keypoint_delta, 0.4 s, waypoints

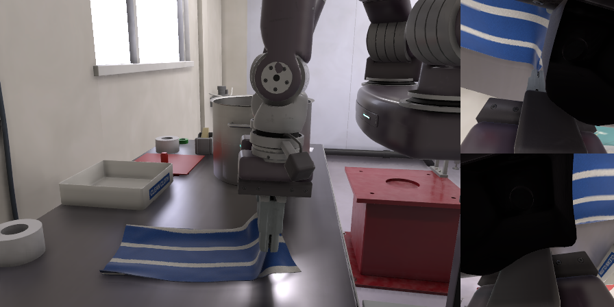R 58 251 592, -6 100 -3, -100 -6 1, 4. L 52 249 477, -6 100 -2, 100 6 0, 2. Base. Camera 315, 0 25 97, 100 1 0

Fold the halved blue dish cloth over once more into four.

R484480496498500508506500508 L486480500498500500498500500 B501500500
